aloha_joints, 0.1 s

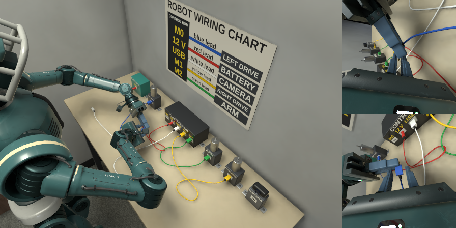R joints 62 33 -99 114 2 -56 -55, 473 -5 104, 71 41 -57, 1 -81 -58, 34. L joints 60 32 -80 79 117 -46 21, 501 3 105, 0 -82 -58, 0 58 -82, 11. Torso joints 497. Base. Camera 130 -699 954, 43 57 -70, 80 -60 0
[1.051, 0.557, -1.399, 1.380, 2.044, -0.802, 0.375, 0.10, 1.077, 0.575, -1.726, 1.985, 0.035, -0.971, -0.964, 0.31, 0.497, 0.000, 0.000, 0.000]

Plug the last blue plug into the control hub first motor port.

[1.053, 0.558, -1.400, 1.384, 2.044, -0.802, 0.379, 0.00, 1.083, 0.569, -1.731, 1.971, 0.038, -0.963, -0.960, 0.31, 0.496, 0.000, 0.000, 0.000]
